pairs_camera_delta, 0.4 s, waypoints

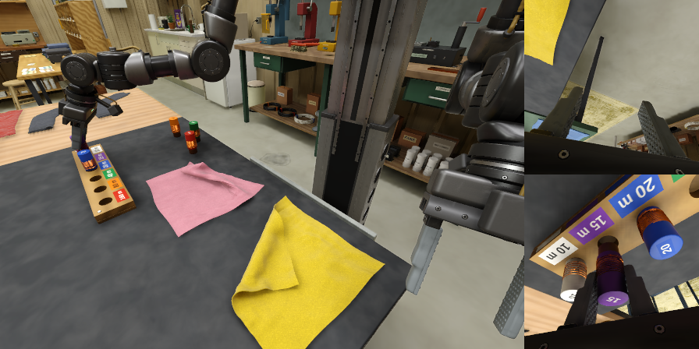R -525 -93 685, -39 81 43, 27 55 -79, 30. L 197 124 240, -25 96 16, 84 29 -45, 66. Base. Camera 1189, -2 -82 -57

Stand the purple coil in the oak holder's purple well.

R: position x=+0 y=+2 z=+1 rotation rx=+0.0 ry=-0.1 rz=-0.4 grip=-3 | L: position x=+0 y=-1 z=+0 rotation rx=+0.7 ry=+0.3 rz=-0.3 | base forward=+0 left=+0 turn_left=+0.0
